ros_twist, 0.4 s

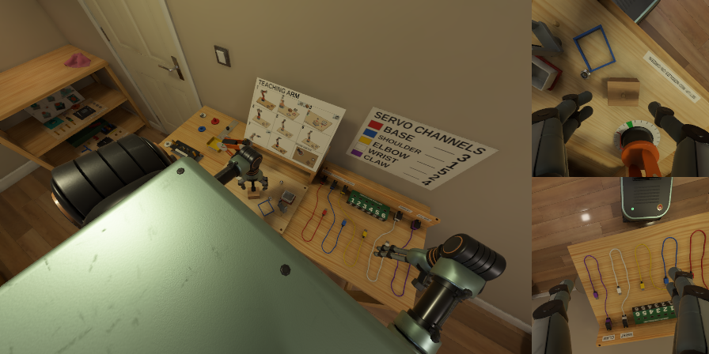R 433 -237 222, 0 0 -100, 0 100 0, 126, tips 0 -75 146, 12 74 147, -12 74 147. L 376 366 91, 1 0 -100, -70 71 -1, 77, tips 0 48 145, 12 -47 147, -12 -47 147. Base. Camera 103 47 879, 38 34 -86, 66 -75 0

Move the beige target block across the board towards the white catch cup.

right_twist: {linear: {x: 0.000, y: 0.000, z: 0.000}, angular: {x: 0.00, y: 0.00, z: 0.00}}
right_gripper: {position: 0.126}
right_thumb: {thumb_x: 0.000, thumb_y: 0.000, thumb_z: 0.000}
right_index: {index_x: 0.000, index_y: 0.000, index_z: 0.000}
right_middle: {middle_x: 0.000, middle_y: 0.000, middle_z: 0.000}
left_twist: {linear: {x: -0.006, y: 0.011, z: -0.019}, angular: {x: 0.00, y: 0.01, z: 0.06}}
left_gripper: {position: 0.078}
left_thumb: {thumb_x: 0.000, thumb_y: 0.000, thumb_z: 0.000}
left_index: {index_x: 0.000, index_y: 0.000, index_z: 0.000}
left_middle: {middle_x: 0.000, middle_y: 0.000, middle_z: 0.000}
cmd_vel: {linear: {x: 0.000, y: 0.000}, angular: {z: 0.000}}
